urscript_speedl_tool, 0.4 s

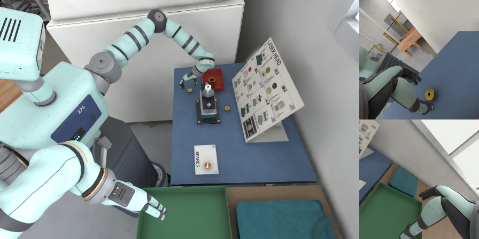R -134 450 83, 0 100 0, 91 0 -41, 81, tips 13 -10 103, 18 89 104, 3 90 105. L -29 756 757, 0 100 0, 100 0 -1, 54, tips 13 -6 104, 18 -73 105, 3 -73 105. Base. Camera 801, -9 82 57, 99 11 0

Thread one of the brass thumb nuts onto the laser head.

speedl(in_tool([0.000, 0.000, 0.000, 0.00, 0.00, 0.00]), a=5) # right
rq_move(0) # right
set_thumb([0.000, 0.000, 0.000]) # right
set_index([0.000, 0.000, 0.000]) # right
set_middle([0.000, 0.000, 0.000]) # right
speedl(in_tool([0.001, 0.001, 0.035, 0.00, 0.00, 0.04]), a=5) # left
rq_move(124) # left
set_thumb([0.000, -0.019, 0.000]) # left
set_index([0.000, 0.019, 0.001]) # left
set_middle([0.000, 0.016, 0.000]) # left
set_base([0.000, 0.000, 0.000])
